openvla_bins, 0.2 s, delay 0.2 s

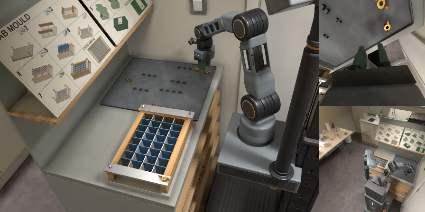R 225 -202 1499, 10 74 66, 70 -53 48, 31. Base. Camera 968, -10 -74 -67

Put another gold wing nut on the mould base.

132 133 143 128 128 128 83 128 128 128
